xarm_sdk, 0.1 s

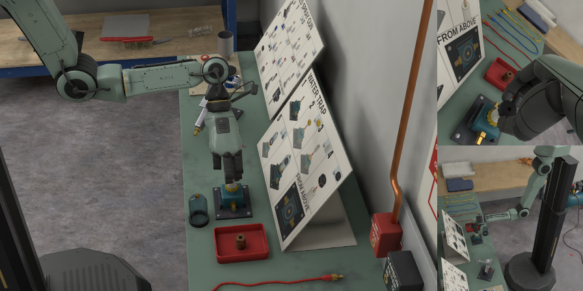R 538 -181 121, 1 0 -100, -13 -99 0, 26, tips 19 33 148, 31 77 150, 7 78 149, -14 51 67. Camera 261 -1350 1226, 16 75 -65, 97 -23 -3
arm.set_servo_cartesian([537.8, -181.5, 120.9, 180.0, -0.6, -7.6])
arm.set_gripper_position(191)
arm.move_thumb(19.0, 32.9, 148.3)
arm.move_index(30.5, 77.4, 149.5)
arm.move_middle(7.4, 78.2, 149.3)
arm.move_ring(-13.8, 51.2, 67.2)

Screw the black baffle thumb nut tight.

arm.set_servo_cartesian([536.5, -182.0, 120.8, 179.9, 0.1, -29.1])
arm.set_gripper_position(81)
arm.move_thumb(21.2, 48.8, 144.2)
arm.move_index(29.5, 71.2, 147.8)
arm.move_middle(7.4, 72.8, 147.7)
arm.move_ring(-13.8, 51.2, 67.1)
